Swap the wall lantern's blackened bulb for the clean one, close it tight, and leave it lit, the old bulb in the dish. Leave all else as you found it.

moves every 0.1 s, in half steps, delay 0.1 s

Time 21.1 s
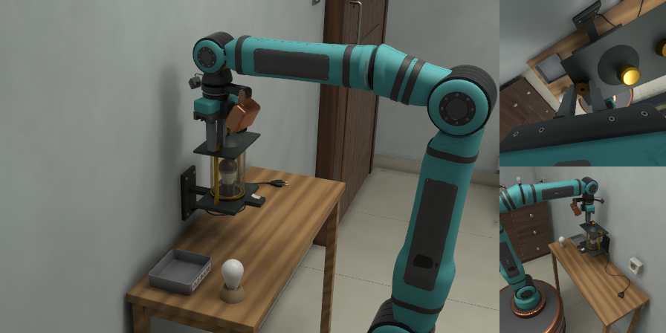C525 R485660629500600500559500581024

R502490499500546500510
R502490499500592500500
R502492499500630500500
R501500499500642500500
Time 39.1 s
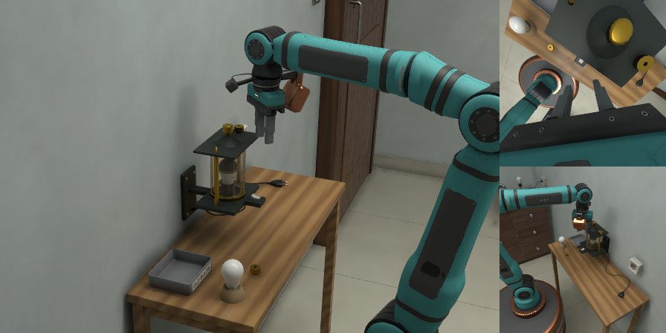C525 R512658643499600500464500593038

R424476603500618500500
R435492584500610500500
R456512555500588500500
R476526528500564500500
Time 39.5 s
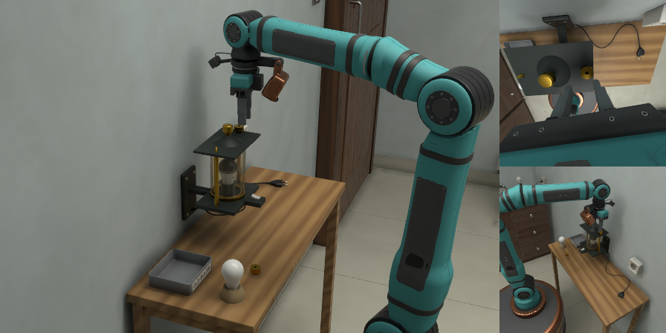C525 R500654659500600500530500596038

R491536510501536502500
R498542501
R502530499
R502516499
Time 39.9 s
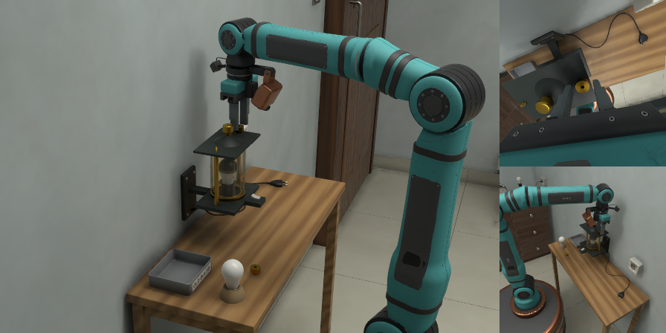C525 R497660662500600500550500587038

hold
hold
R502498499500490500462
R502498499500474500500
R501498497500436500500
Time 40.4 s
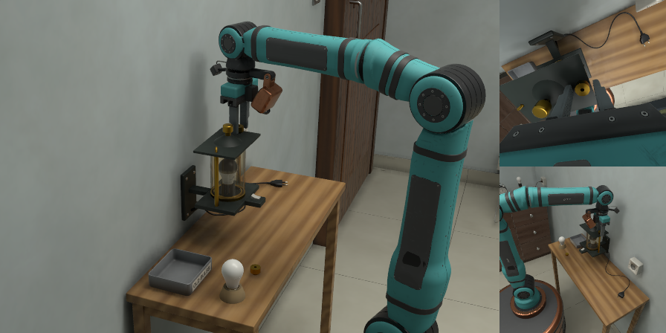C525 R497661662500600500549500587032

R502498499502398499500
R502498499502370499500
R502498498502360500500
R502498498500356500500
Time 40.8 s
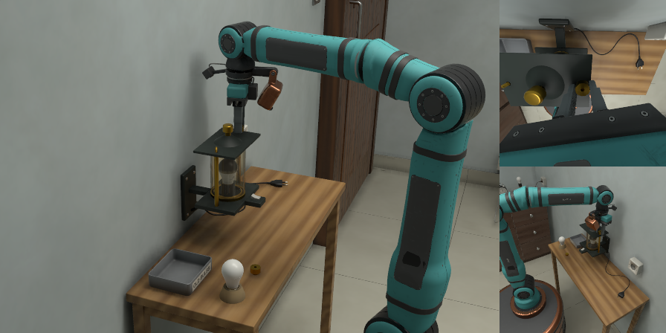C525 R497661662500600500503500600024

R502498498500356500500
R501498496502356501500
R502498497502356501500
R503498497501356501500
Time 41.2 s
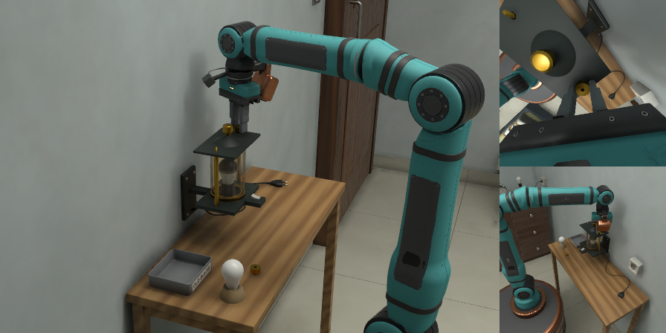C525 R497661662500600500429500570024

R502498496500356500500
R503498497500356500500
R503498495500356500500
R504498496500356500500
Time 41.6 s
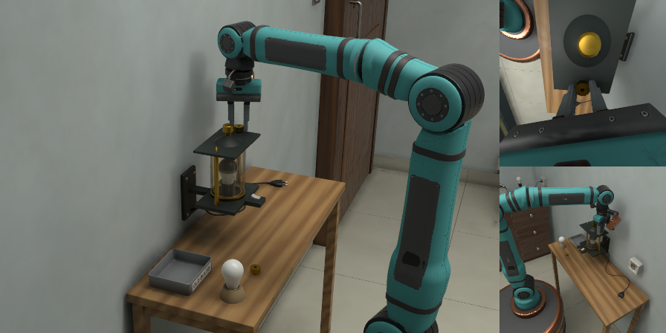C525 R497661662500600500400500495024

R503498495500356500500
R505498496500356500500
R505498497500356500500
R505498496500356500500
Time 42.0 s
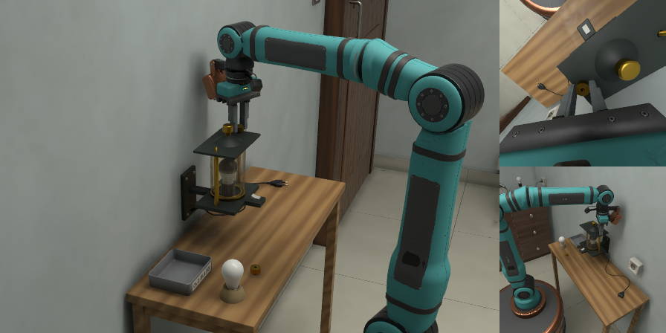C525 R497661662500600500437500423024

R505498497500356500500
R505498496500356500500
R506498498500356500500
R505498497500356500500
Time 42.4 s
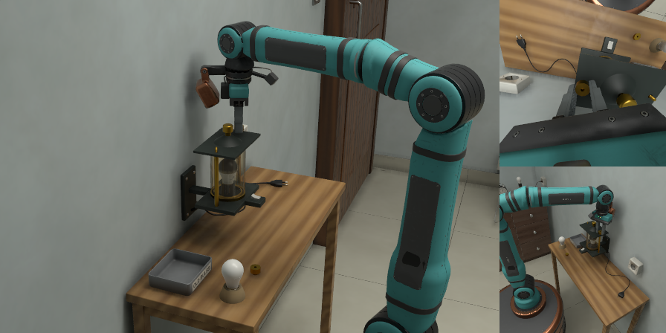C525 R497661662500600500514500401024

R505498498500356500500
R506498499500356500500
R504498499500356500500
R504498499500356500500
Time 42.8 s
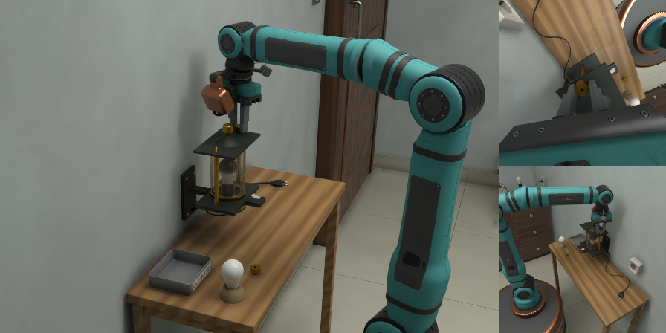C525 R497661662500600500583500444024

R504498498500356500500
R504498499500356500500
R504498500500364500500
R504498499500402500500
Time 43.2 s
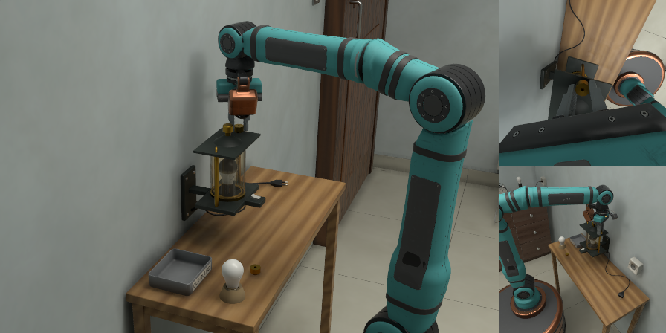C525 R497661662500600500597500523024

R503498499500446500500
hold
hold
hold
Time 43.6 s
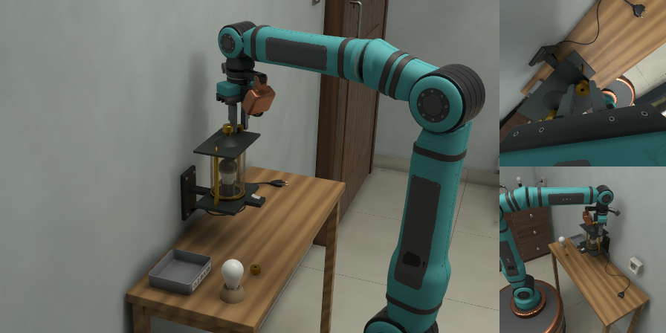C525 R497661662500600500578500562024

hold
R503498500500546500510
R503498500500592500500
R503498500500632500500
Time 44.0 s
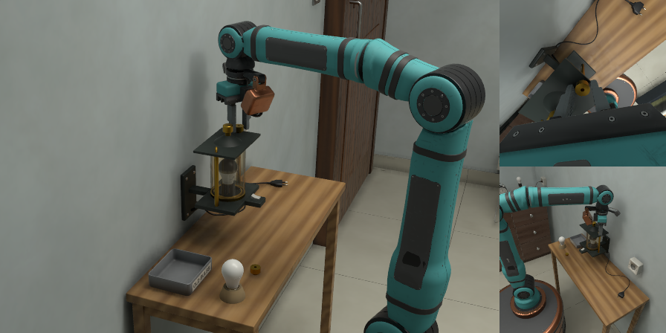C525 R497661662500600500585500553034

R501498498500642500500
R502498499500644500500
R502498498500644500500
R502498498500646500500
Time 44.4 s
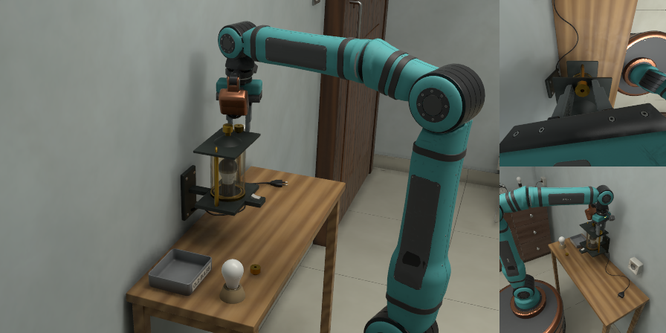C525 R497661662500600500597500475034

R501498497500646500500
R501496497501646502500
R503496497501644501500
R504496498502644501500
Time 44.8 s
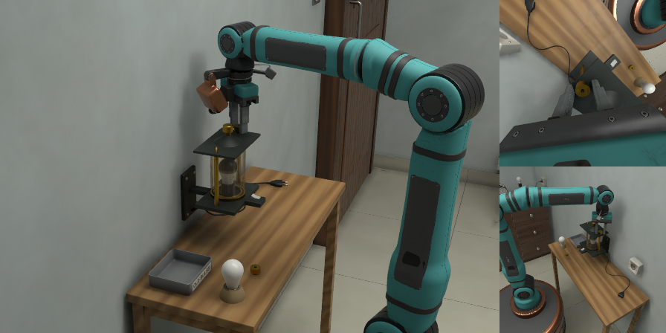C525 R497661662500600500546500411034

R503498499500644500500
R502498498500646500500
R502498498500646500500
R501498498500646500500
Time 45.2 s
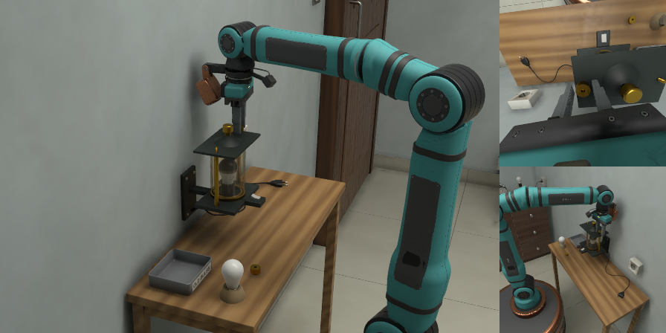C525 R497661662500600500466500406034

R501498497500644500500
R502498499500644500500
R501498498500644500500
R503496499502646501500
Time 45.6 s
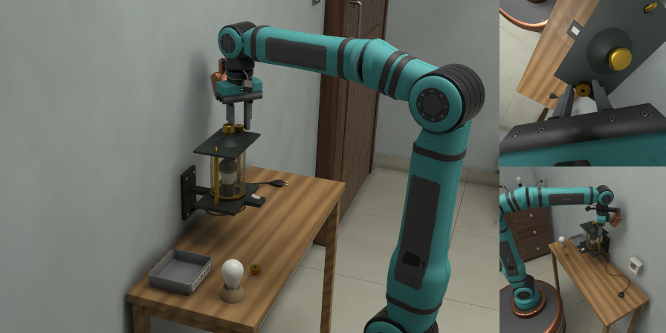C525 R497661662500600499407500462034

R502496499500646500500
R502496498500646500500
R502498498500644500500
R501498497500644500500
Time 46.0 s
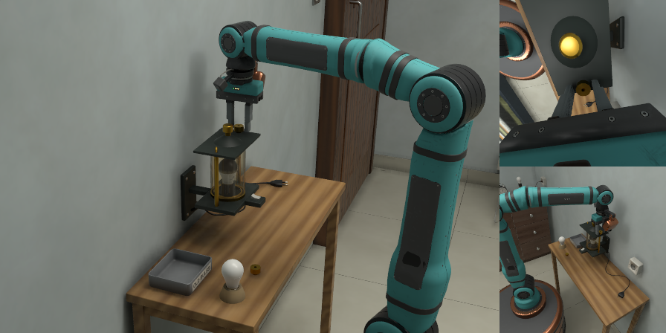C525 R497661662499600500410500544034

R501498497500644500500
R501498499500642500500
R501498498500608500500
R503498499500562500500
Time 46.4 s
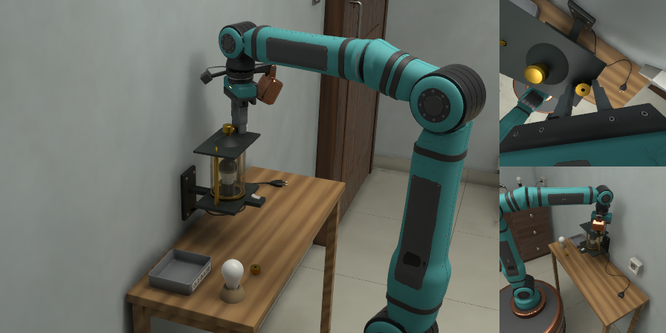C525 R497661662499600500471500596034

hold
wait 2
R502498498500500500500
hold
R502498498500496500466
